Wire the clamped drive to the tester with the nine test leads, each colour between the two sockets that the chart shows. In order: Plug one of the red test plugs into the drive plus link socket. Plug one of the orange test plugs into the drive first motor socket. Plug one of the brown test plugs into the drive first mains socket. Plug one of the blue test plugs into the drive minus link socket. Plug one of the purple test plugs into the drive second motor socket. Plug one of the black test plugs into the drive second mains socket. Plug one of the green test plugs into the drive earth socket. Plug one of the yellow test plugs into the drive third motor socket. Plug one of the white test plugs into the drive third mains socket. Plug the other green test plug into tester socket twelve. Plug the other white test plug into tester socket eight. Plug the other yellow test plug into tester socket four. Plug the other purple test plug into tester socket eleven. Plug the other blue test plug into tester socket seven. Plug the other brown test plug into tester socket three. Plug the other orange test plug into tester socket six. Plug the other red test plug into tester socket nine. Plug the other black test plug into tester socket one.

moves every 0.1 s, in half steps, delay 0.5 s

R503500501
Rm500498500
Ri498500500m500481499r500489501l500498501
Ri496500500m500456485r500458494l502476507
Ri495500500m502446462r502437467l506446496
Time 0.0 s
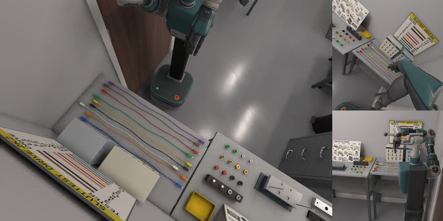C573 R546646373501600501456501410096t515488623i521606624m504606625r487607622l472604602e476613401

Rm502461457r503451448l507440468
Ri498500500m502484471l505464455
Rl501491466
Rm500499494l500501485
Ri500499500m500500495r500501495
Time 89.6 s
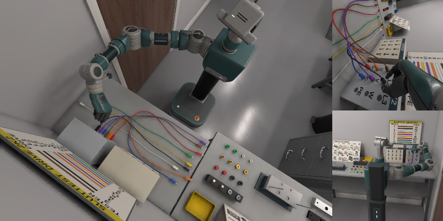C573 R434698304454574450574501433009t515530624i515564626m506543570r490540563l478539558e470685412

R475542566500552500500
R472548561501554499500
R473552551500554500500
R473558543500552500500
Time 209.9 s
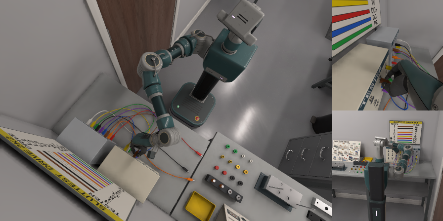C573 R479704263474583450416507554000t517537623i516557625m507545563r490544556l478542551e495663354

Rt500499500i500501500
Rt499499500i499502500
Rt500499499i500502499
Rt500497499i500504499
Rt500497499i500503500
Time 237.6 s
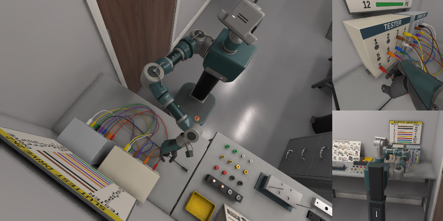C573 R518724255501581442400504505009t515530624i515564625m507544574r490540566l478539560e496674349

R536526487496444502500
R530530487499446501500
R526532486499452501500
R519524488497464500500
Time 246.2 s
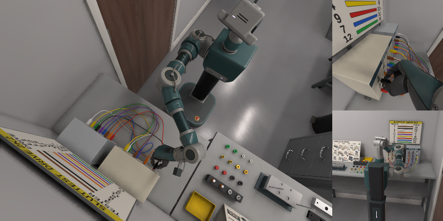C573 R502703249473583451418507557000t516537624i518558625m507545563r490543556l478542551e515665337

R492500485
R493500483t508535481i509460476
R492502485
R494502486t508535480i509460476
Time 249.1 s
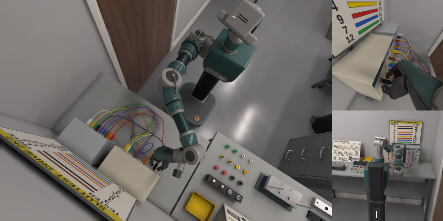C573 R502703248472583451418507557009t514530624i515565625m507544568r490542560l478540554e516665337

R513502522497498503500l500500501
R514502520497498503500
R512502516499498501500
R509500511500498500500
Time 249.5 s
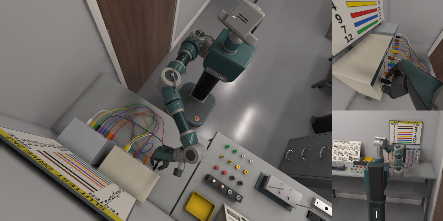C573 R503703249472582451418507557009t515530624i515565626m506543573r490539564l479539558e515665337

R506500505
hold
hold
hold
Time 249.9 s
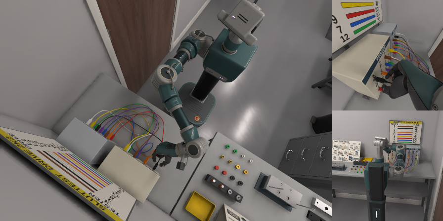C573 R505703253472581448417507556009t515530624i515565626m506543574r490540566l479539560e511664340

Rt500504500i500494500
hold
Rt500504500i501494500
Rt500504500i501494500
Rt500504500i501494500
Rt500504500i501493499
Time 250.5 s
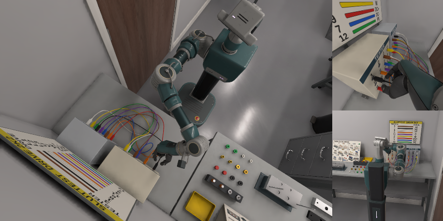C573 R505704254472581448417507555009t515530624i515565626m506543574r490540566l479539560e509664341

Rt500504500i500497499
Rt500504500i500499499
Rt501512496i502486495m500500499r500500499l500500499
Rt501507497i502490497m500500498r500500498l500501498
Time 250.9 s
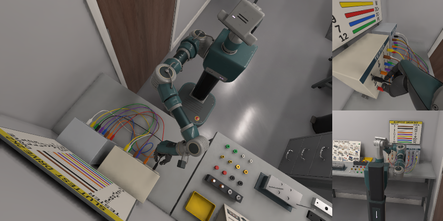C573 R505704254473581448417507555001t515535624i516557626m506543574r490540566l479539560e509664341

Ri502490497m500500497r500500497
R501498499l501501498
R501498496
R498500493m500500499r500501499
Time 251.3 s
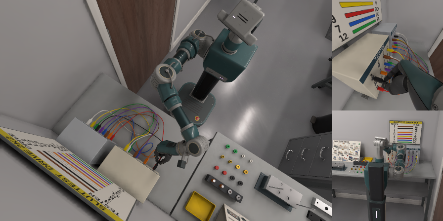C573 R505704254473581448417507555000t515538625i516555626m506543574r490540566l479539560e509664341

R495500490
R495500488t501508498
R494500486
R492502485
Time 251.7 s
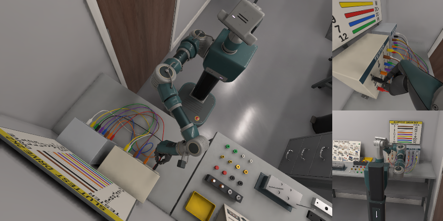C573 R505704254473581448417507555000t516537624i517552626m506544571r490540563l479540557e509664341

R492502482
R493502483m500500501
R493502483
R492504482
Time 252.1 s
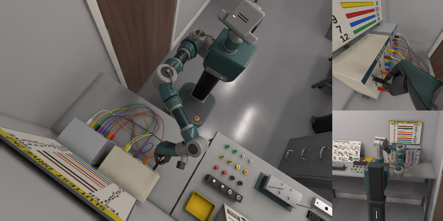C573 R505703253473581448417507555000t512538624i517552626m506544570r490541562l479540557e510665340

hold
hold
R494506486
R497506492
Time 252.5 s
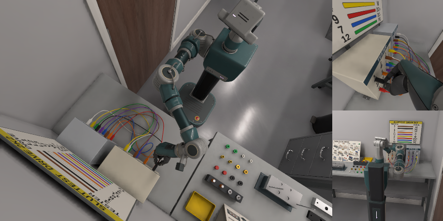C573 R504703252473581449417507555000t512538624i516553626m506544570r490541562l479540557e512665339

R501506499
R506506503
R506504505
hold
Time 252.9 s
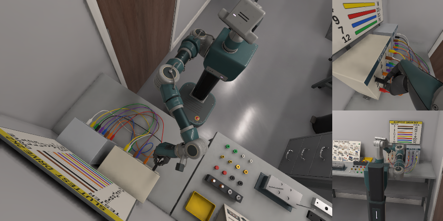C573 R504703252472581449417507555000t512539624i516553626m506544571r490541562l479540557e512665339

R506502503
hold
hold
Rt501505498i500494498r500500501
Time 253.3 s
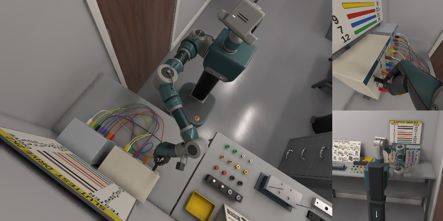C573 R504703252472581448417507555000t513538624i517553626m506544571r490541562l479540557e511665340

Rt501498500i499503500m500500501r500500502l500499501
Rt501489500i498513500m500500503l500500502
Rt501487500i499517500m500500503r500500502l500500502
Rt500489500i499514499
Ri499507500r500499501l500499501
Rr500499501
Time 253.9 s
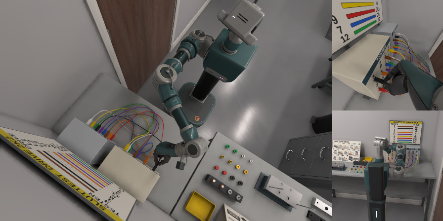C573 R504703252472581448417507555000t514538624i517552626m506544571r490541563l479540557e510664340

hold
R503494503
R506488505
R512478514i500499500
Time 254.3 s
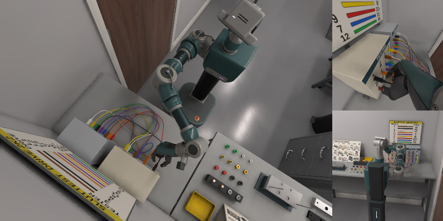C573 R505704252473581448417507555016t515525624i515569625m506544574r490541565l479540559e510665340

R518468525
R526462537e495458520
R534462552e497438530
R543462563e502428537
R546466568e509422541
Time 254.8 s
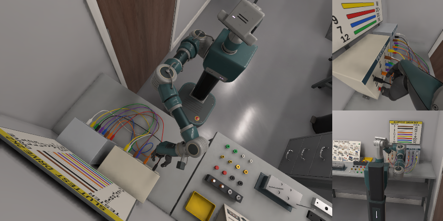C573 R505703253472581448417507555018t515524624i515570626m506544574r490540566l478539560e510664341

R545468567e518422540
R545470564e521430540
R538474553e513454530
R526482537e510472519
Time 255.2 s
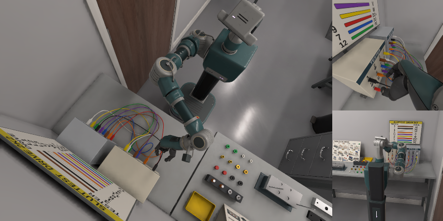C573 R510695260472581448417507555018t515524624i515570626m506543574r490540566l478539560e509655345

R514490520e509482511
R508496510
hold
hold
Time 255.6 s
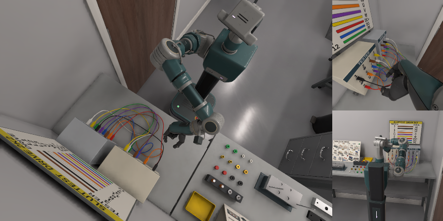C573 R519688274472580447417507555018t515524624i515570626m506543574r490540566l478539560e512639354

hold
hold
hold
hold
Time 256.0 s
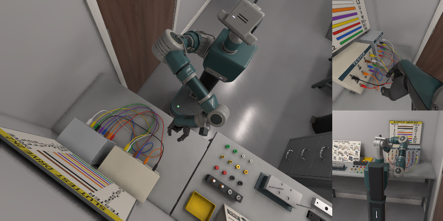C573 R522686280473581448417508555018t515524624i515570626m506543574r490540566l478539560e513634358

hold
hold
hold
hold
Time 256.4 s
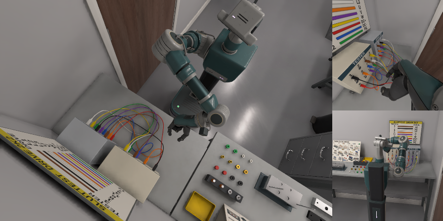C573 R522686280473581448417508555018t515524624i515570626m506543574r490540566l478539560e513634358

hold
hold
hold
hold
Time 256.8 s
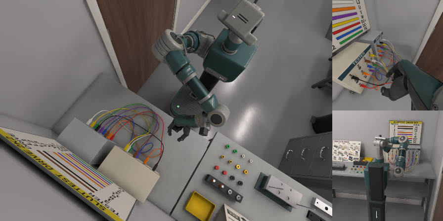C573 R522686280473581448417508555018t515524624i515570626m506543574r490540566l478539560e513634358

done
